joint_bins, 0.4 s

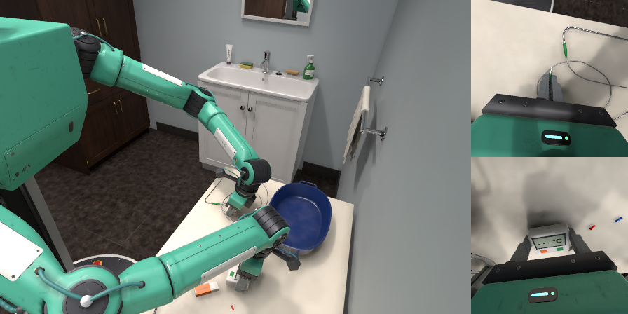R joints 59 9 -71 60 -113 93 52, 636 -34 19, -22 2 -98, -9 -100 0, 75. L joints 58 30 -78 81 -105 97 -144, 556 184 15, -34 8 -94, 24 97 0, 5. Torso joints 708. Base. Camera 663 -479 704, -12 81 -57, 98 19 5

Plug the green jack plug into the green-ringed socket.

128 128 128 128 128 128 128 143 132 131 131 136 133 135 135 0 128 128 128 128
